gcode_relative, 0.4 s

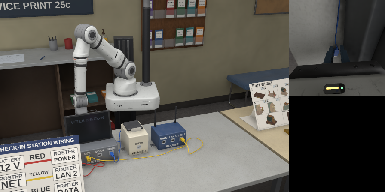R 400 -253 40, 31 3 -95, 90 32 30, 18. Base. Camera 1823 -50 920, -91 9 -40, 10 100 1

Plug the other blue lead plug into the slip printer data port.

G91 G1 X5.1 Y0.9 Z-17.4 A-0.1 B-0.1 C0.6 S18.3
